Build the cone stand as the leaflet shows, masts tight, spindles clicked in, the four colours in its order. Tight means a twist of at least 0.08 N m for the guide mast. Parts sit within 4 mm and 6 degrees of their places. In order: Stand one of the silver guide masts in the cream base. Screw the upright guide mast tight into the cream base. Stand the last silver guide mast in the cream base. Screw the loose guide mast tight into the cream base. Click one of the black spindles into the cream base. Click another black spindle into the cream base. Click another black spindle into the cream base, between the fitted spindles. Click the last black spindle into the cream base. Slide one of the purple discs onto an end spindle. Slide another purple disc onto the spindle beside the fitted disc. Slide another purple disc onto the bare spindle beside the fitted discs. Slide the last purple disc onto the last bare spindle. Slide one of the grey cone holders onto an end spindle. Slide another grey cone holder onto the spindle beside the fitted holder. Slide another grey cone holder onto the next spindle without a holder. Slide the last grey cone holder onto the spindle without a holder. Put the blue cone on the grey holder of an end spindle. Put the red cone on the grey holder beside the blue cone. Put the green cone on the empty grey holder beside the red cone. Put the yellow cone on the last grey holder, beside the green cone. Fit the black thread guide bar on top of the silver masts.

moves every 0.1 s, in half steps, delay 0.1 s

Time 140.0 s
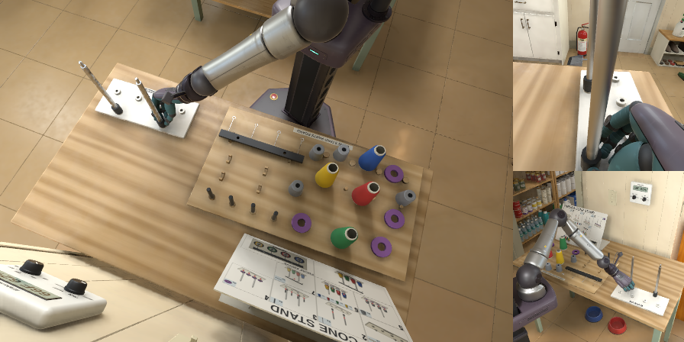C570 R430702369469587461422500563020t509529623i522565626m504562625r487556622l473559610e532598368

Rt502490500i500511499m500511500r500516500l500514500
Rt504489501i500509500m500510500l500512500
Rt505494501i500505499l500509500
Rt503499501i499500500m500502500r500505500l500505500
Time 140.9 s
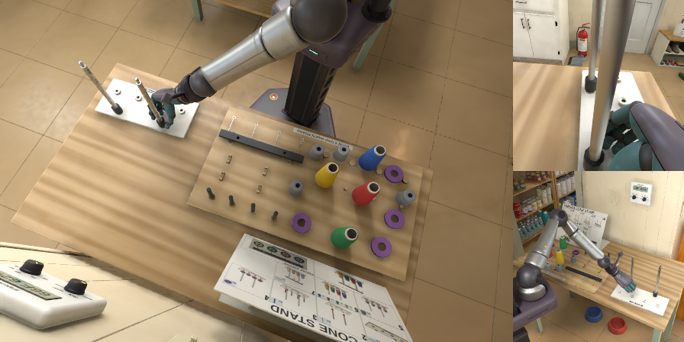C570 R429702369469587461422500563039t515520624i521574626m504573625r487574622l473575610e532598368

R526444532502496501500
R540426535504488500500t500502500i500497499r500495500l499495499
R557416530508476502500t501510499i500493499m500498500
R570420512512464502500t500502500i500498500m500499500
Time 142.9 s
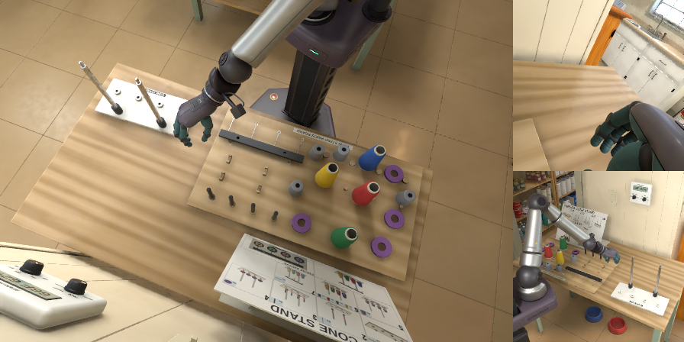C570 R464680338494598479410486460028t515525624i521568625m504568625r487569622l472570609e544569389

R525490418516452504500
R525492414516452504500
R526494408516452504500
R525498405513454505500
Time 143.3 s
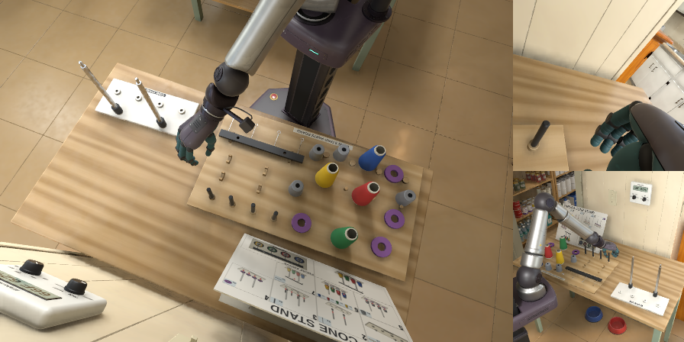C570 R468680325497599488424490436028t515525624i521568625m504568625r487569622l472570609e530567394

R525504405512458504500
R523514422510466503500e407534505
R516524448506478501500e436534493
R510524472502486501500
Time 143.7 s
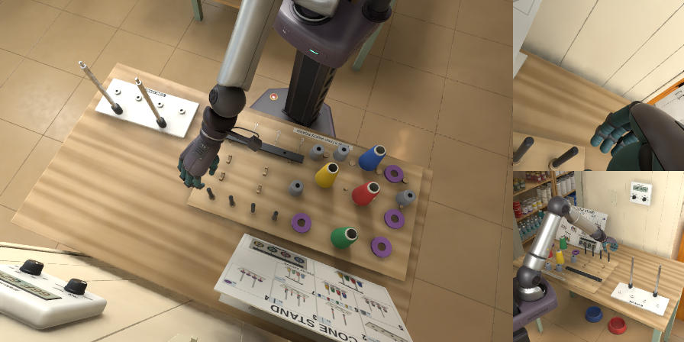C570 R472681311496600494440493420028t515525624i521568625m504568625r487569622l472570609e515571396

R506516489500494500500
hold
hold
hold
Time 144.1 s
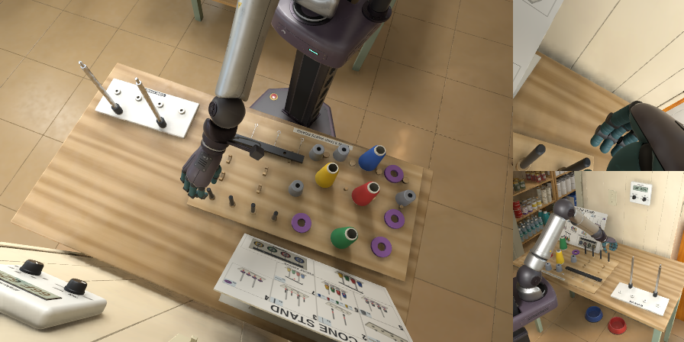C570 R473684309496600495443494418028t515525624i521568625m504568625r487569622l472570609e513573395

R498508504
R498520504
R498538504
R498554504
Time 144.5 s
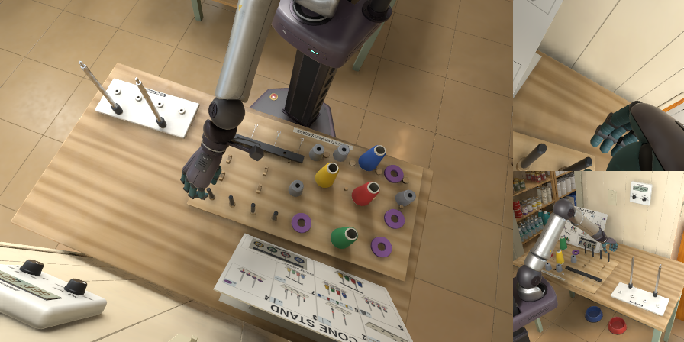C570 R472686309496600495443494418028t515525624i521568625m504568625r487569622l472570609e514574393

R501564503
R501566503t500505500i500495500m500495500r500494500l500495500
R501556503
R500542504t500505500i500495500m500495500r500494500l500495500
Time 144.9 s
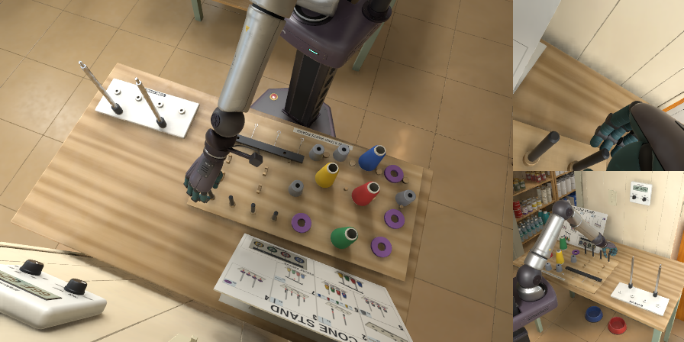C570 R473697309497600495443494418021t515529624i521564625m504565625r487565622l472567609e520580384

R498524504t500504500i500495500m500495500r500494500l500495500
Rt500504500i500495500m500495500r500494500
Rt500504500i500495500m500495500r500494499l500496500
R501500503t500504500i500495500m500495500r500494499l500496500
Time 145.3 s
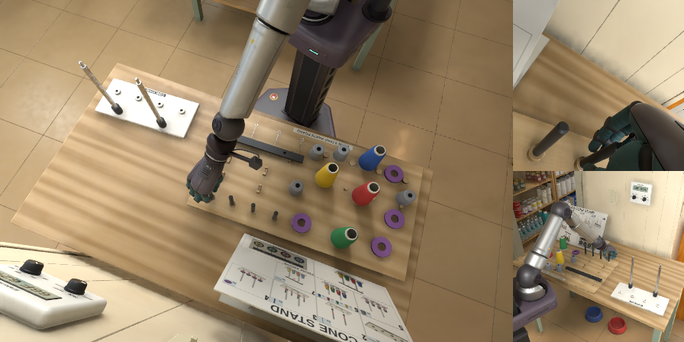C570 R472700309496600495443494418011t515534624i521559625m504559625r487558622l472562609e523582380

Rt500504500i500495500m500495500r500494500l500496500
Rt500505500i500494500m500495500l500496500
Rt500501500i500498500m500499500r501496500l500495500
Rt500508497i500496498m500499499l500494500
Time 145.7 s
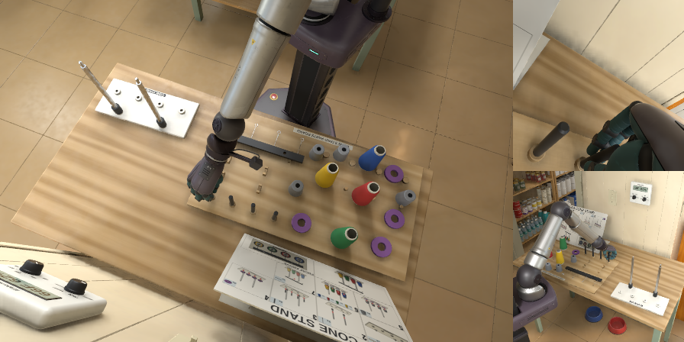C570 R472700309496600495443494418006t515535625i521555626m504555626r487552622l472556609e523582380

Rt501514495i500493497m501497498
Rt502518493i499491496m501495497
R501494503
R501484503i499490496m500493497r500499500l500499500
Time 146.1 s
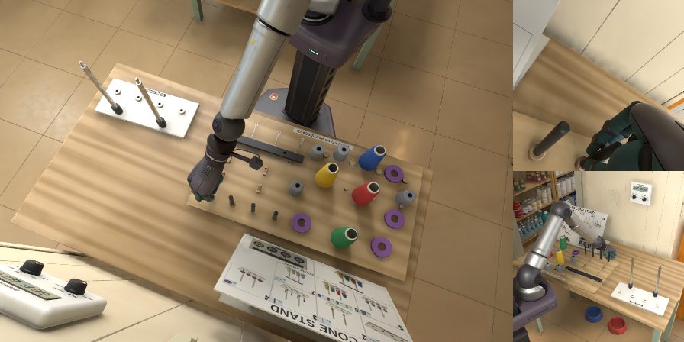C570 R473700309496600495443494418003t516538624i521555626m504556625r488550622l472552609e523582380

R501470503t501515495
R501454503
R495438518500502500500
R486428540500506500500
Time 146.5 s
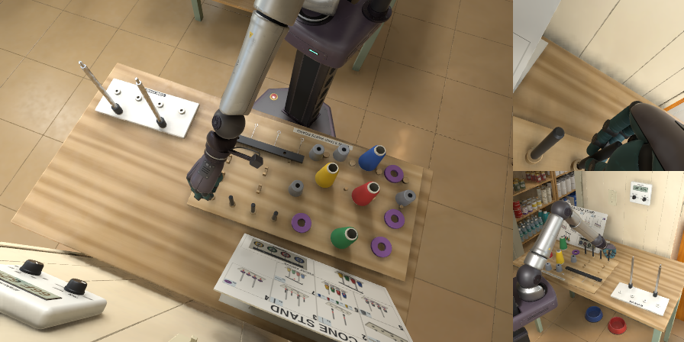C570 R473694309496600495443494418002t516538624i521555626m503555625r488549622l472551609e520578385

R473430572500510500500
R461444604500516500500
R452462626500520500500
R447480639501524498500
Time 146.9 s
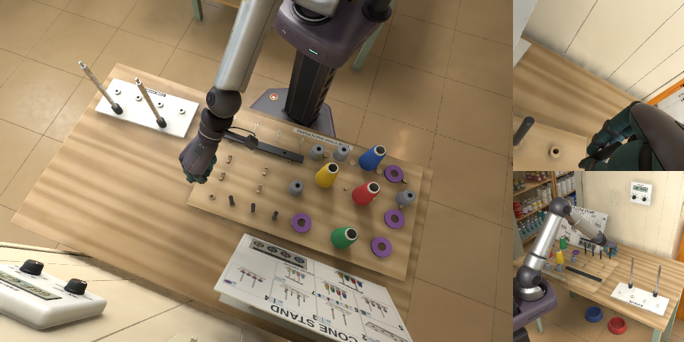C570 R467685322496600495437493423002t516538624i521555626m503555625r488549622l472551609e520569396

R447492644501524498500
R446500645500526500500e531482510
R446506645500526500500e530492498
R446510645500528500500
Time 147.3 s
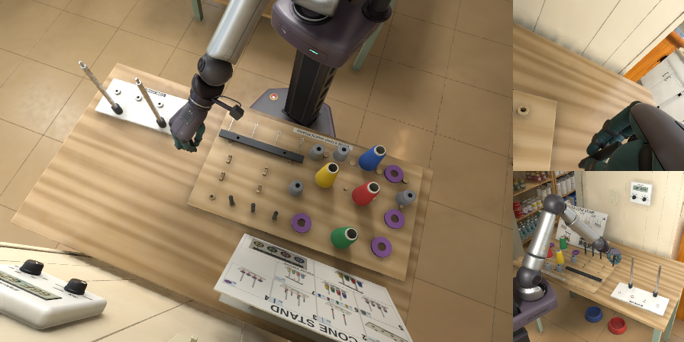C570 R458684345495600496427494432002t516538624i521555626m503555625r488549622l472551609e524565399

R444512645500526500500
R444516645500526500500
R448522637500522500500
R452530624502518501500
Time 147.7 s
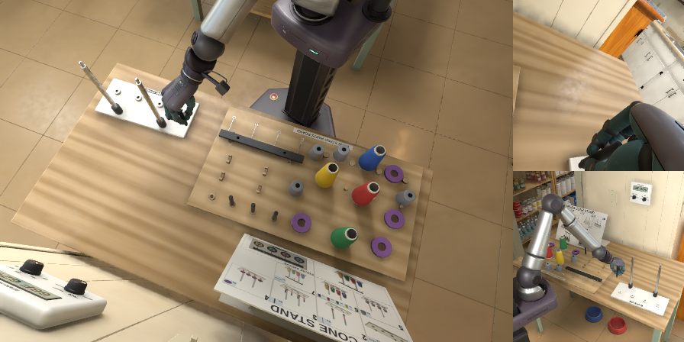C570 R449687367495600496418494443002t516538624i521555626m503555625r488549622l472551609e523566399

R463534600502512501500
R475536568502508501500
R486528540
R494518520
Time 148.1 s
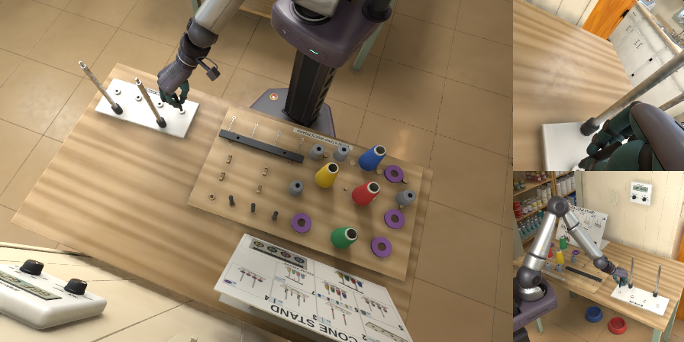C570 R444692380495600497415494448002t516538624i521555626m503555625r488549622l472551609e518570396

R498508508500502500500
hold
hold
hold
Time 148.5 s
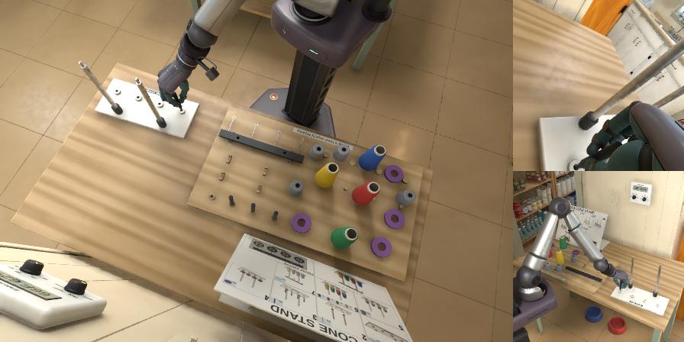C570 R444693381495600497415494448002t516538624i521555626m503555625r488549622l472551609e518571395

hold
R502500501499500502500
R502504501498500504500
R504508500
R504510502500500504500
R504512502
